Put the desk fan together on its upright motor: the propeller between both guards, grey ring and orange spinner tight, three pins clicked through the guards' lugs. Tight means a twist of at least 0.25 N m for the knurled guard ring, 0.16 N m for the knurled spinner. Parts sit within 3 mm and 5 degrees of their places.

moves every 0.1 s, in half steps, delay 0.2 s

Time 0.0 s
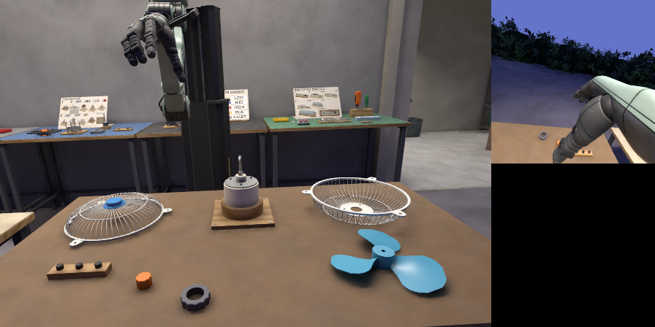C516 R455490425531585456471465411115t519487648i527625649m505626650r484626645e434524526

hold
B500500502
B501500506
B501500513
B501500519
B502500525
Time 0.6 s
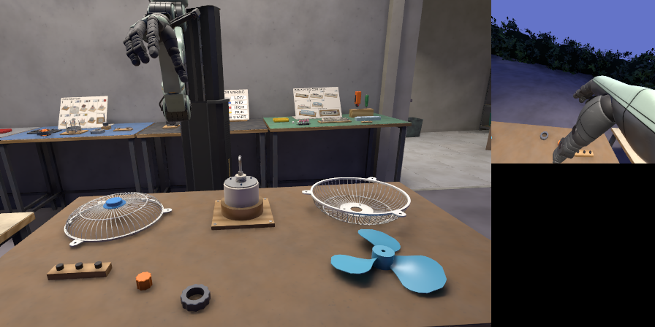C516 R457490425531585457472465411115t519487648i527625649m505626650r484626645e434524526

R502500501 B503500531
R502500501 B503500537
B503500542
R502500501 B504500546
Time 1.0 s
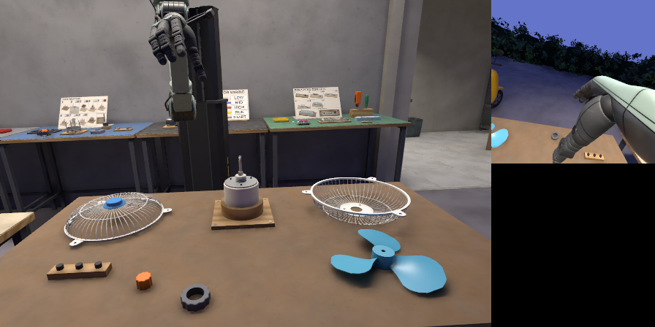C516 R471490426535585460480465409115t519487648i527625649m505626650r484626645e439524526

B504500551
B505500555
B505500558
B505500561
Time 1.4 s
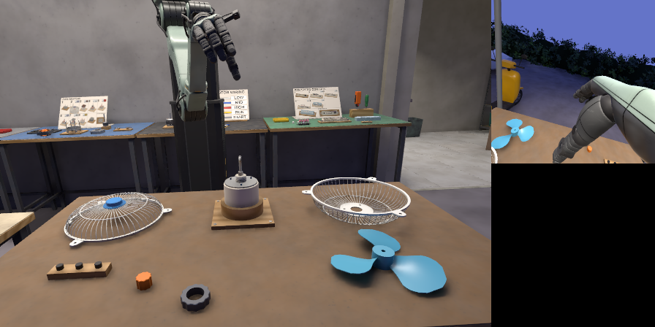C516 R496490433541585465494465407115t519487648i527625649m505626650r484626645e449524526

B505500564
R502498501 B505500566
B506500567
B506500568
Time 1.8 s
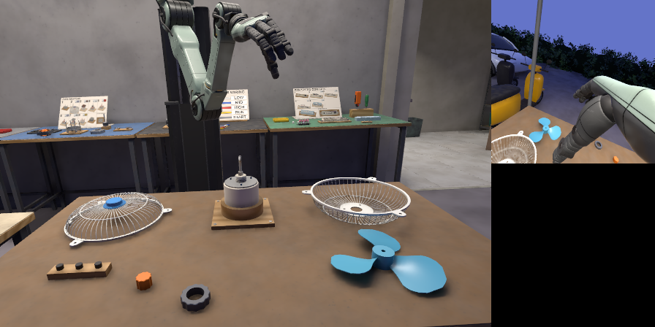C516 R526490445546585474512465407115t519487648i527625649m505626650r484626645e462524528

B506500568
B505500568
B505500567
B506500565
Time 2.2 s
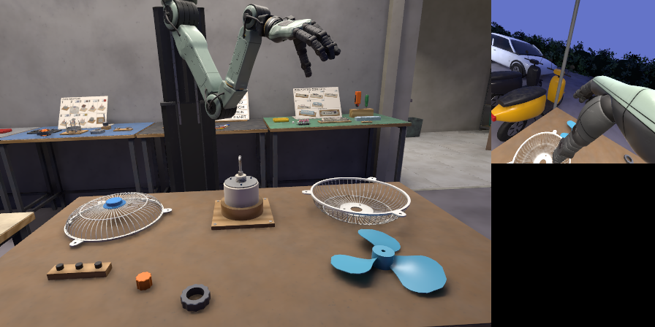C516 R555490466551585484531465412115t519487648i527625649m505626650r484626645e475524533

B506500563
B505500560
B505500557
B505500554
